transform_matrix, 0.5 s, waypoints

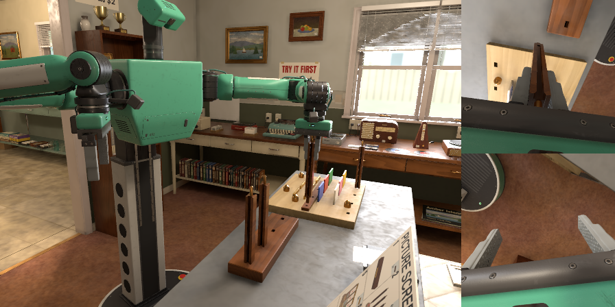R 437 -411 320, 0 0 -100, 82 -58 0, 110. L 604 231 255, 0 0 -100, -96 -28 0, 20. Base. Camera 1106 -704 527, -66 71 -25, 73 68 1
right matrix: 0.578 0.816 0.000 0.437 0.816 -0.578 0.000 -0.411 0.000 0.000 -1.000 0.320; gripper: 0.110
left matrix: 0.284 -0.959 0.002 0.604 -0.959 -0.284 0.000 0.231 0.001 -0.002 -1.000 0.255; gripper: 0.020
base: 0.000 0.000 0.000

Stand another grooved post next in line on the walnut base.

right matrix: 0.578 0.816 0.000 0.437 0.816 -0.578 0.000 -0.412 0.000 0.000 -1.000 0.320
left matrix: 0.284 -0.959 0.003 0.583 -0.959 -0.284 -0.004 0.056 0.005 -0.001 -1.000 0.228; gripper: 0.000
